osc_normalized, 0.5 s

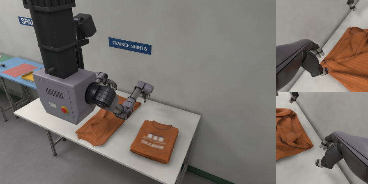R 668 -171 907, 7 4 -100, 85 52 8, 44, tips 15 17 124, 23 76 126, 5 76 126, -13 77 122, -34 77 110. L 656 161 908, 7 -4 -100, -90 43 -8, 44, tips 15 -17 124, 23 -76 125, 5 -77 125, -13 -77 122, -34 -77 109. Base. Camera -657 -765 1900, 76 38 -53, 46 -89 2

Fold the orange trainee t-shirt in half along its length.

[-0.032, 0.099, -0.050, -0.014, 0.014, 0.097, 0.16, 0.000, 0.014, 0.000, 0.003, -0.009, 0.000, 0.000, -0.013, 0.000, -0.002, -0.014, 0.000, 0.001, -0.007, 0.000, -0.045, -0.090, -0.051, 0.014, 0.014, -0.119, 0.11, -0.001, -0.009, 0.002, 0.002, 0.007, 0.000, 0.000, 0.013, 0.000, -0.002, 0.007, 0.000, 0.002, 0.007, 0.000, 0.000, 0.000, 0.000]
